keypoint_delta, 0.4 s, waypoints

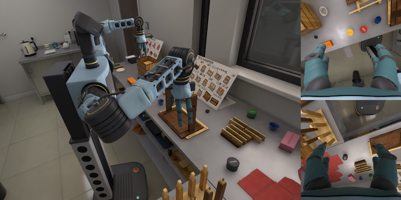R 84 413 537, 0 100 0, -13 0 99, 112, tips 19 -66 131, 19 66 131, -19 66 131, -19 -66 131. L -93 391 1269, 0 100 0, 13 0 -99, 112, tips 19 66 131, 19 -66 131, -19 -66 131, -19 66 131. Base. Camera 753, -5 54 84, 100 9 0

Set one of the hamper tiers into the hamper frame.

R499500500501500500501500500t500500500i500500500m500500500r500500500 L483531589555488525473508439t500483500i500516500m500516500r500484500 B500500500
